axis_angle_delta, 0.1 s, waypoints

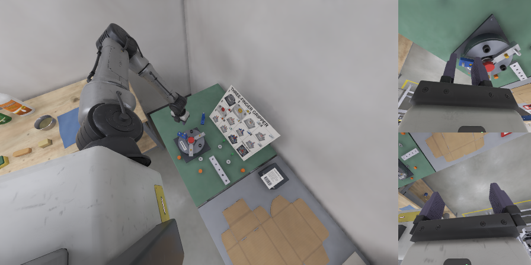R 318 -408 697, 0 0 -100, 0 -100 0, 94. L 218 485 171, -1 0 -100, 69 -72 -1, 32. Base. Head 70 66. Camera 180 56 918, 14 38 -91, 94 -34 0

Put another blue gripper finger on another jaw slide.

right position: 0.0 0.0 0.0
left position: 0.4 4.1 -3.0; rotation: -0.02 0.02 1.00 1.8
base: 0.0 0.0 0.0
